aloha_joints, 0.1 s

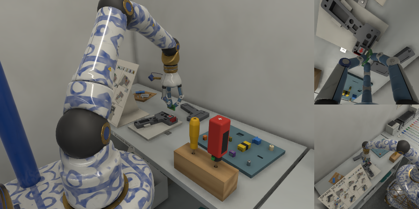R joints -40 41 -21 84 16 58 15, 534 234 896, -1 1 -100, 100 0 -1, 14, tips 0 -8 147, 15 10 147, -15 10 147. Torso joints 498. Base. Camera -70 -424 1303, 57 71 -42, 77 -64 -5
[-0.693, 0.710, -0.360, 1.475, 0.285, 1.014, 0.259, 0.10, 0.000, -0.008, 0.147, 0.015, 0.010, 0.147, -0.015, 0.010, 0.147, 0.498, 0.000, 0.000, 0.000]

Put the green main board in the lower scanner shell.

[-0.716, 0.767, -0.344, 1.419, 0.297, 1.006, 0.299, 0.00, 0.000, 0.000, 0.143, 0.015, 0.005, 0.146, -0.016, 0.006, 0.146, 0.498, 0.000, 0.000, 0.000]
